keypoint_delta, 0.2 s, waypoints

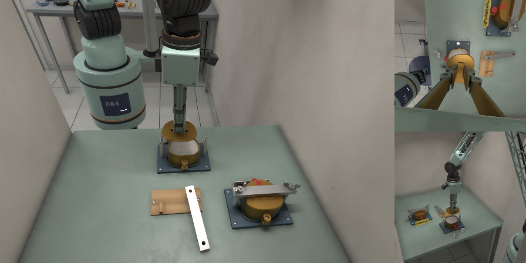R -26 445 495, -2 100 -1, 0 -1 -100, 21. Base. Camera 625, 4 69 72, 100 -6 0

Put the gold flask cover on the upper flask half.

R511508510502499482506501524 B500500500
